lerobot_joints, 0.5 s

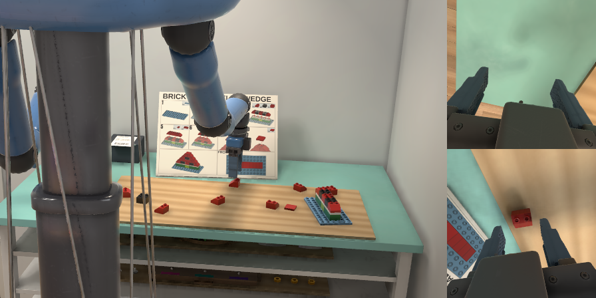R joints 17 36 54 0 -91 89, 619 -375 61, 0 0 -100, -96 27 0, 53. L joints -3 14 99 0 -113 3, 508 194 112, 0 0 -100, 0 -100 0, 94. Torso joints 725. Base. Camera -1308 -228 767, 95 -5 -31, -4 -100 4
{"right_j1.pos": 16.5, "right_j2.pos": 36.4, "right_j3.pos": 54.2, "right_j4.pos": 0.1, "right_j5.pos": -90.6, "right_j6.pos": 89.4, "right_grip.pos": 57, "left_j1.pos": -2.9, "left_j2.pos": 13.7, "left_j3.pos": 99.4, "left_j4.pos": 0.0, "left_j5.pos": -113.1, "left_j6.pos": 2.9, "left_grip.pos": 100, "t1.pos": 724.9, "forward.pos": 0.0, "left.pos": 0.0, "turn_left.pos": 0.0}

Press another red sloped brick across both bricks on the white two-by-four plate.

{"right_j1.pos": 16.5, "right_j2.pos": 37.2, "right_j3.pos": 47.6, "right_j4.pos": 0.1, "right_j5.pos": -84.8, "right_j6.pos": 89.9, "right_grip.pos": 57, "left_j1.pos": -2.9, "left_j2.pos": 13.7, "left_j3.pos": 99.4, "left_j4.pos": 0.0, "left_j5.pos": -113.1, "left_j6.pos": 2.9, "left_grip.pos": 100, "t1.pos": 724.9, "forward.pos": 0.1, "left.pos": 0.1, "turn_left.pos": 0.0}
